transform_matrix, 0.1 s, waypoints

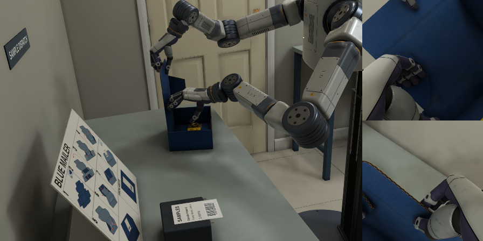R 643 -32 1060, -3 0 -100, 100 8 -3, 0, tips 16 39 124, 23 52 126, 4 51 124, -13 49 122, -28 49 109. L 584 65 928, 54 -15 -83, -78 29 -55, 70, tips 16 -4 125, 22 -92 125, 4 -87 126, -13 -89 122, -28 -91 108. Base. Camera 514 1348 1440, 6 -92 -39, -100 -2 -9
right matrix: -0.081 0.996 -0.027 0.643 0.997 0.081 0.002 -0.032 0.004 -0.027 -1.000 1.060; gripper: 0.000; thumb: 0.016 0.039 0.124; index: 0.023 0.052 0.126; middle: 0.004 0.051 0.124; ring: -0.013 0.049 0.122; little: -0.028 0.049 0.109
left matrix: -0.324 -0.780 0.536 0.584 -0.945 0.291 -0.148 0.065 -0.040 -0.554 -0.831 0.928; gripper: 0.070; thumb: 0.016 -0.004 0.125; index: 0.022 -0.092 0.125; middle: 0.004 -0.087 0.126; ring: -0.013 -0.089 0.122; little: -0.028 -0.091 0.108
base: 0.000 0.000 0.000

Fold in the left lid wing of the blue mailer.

right matrix: -0.078 0.996 -0.037 0.643 0.997 0.078 0.004 -0.030 0.007 -0.037 -0.999 1.056; thumb: 0.018 0.058 0.117; index: 0.020 0.039 0.121; middle: 0.004 0.050 0.123; ring: -0.012 0.045 0.120
left matrix: -0.183 -0.824 0.536 0.603 -0.983 0.164 -0.083 0.055 -0.019 -0.542 -0.840 0.928; index: 0.021 -0.090 0.126; middle: 0.005 -0.090 0.126; ring: -0.013 -0.089 0.121
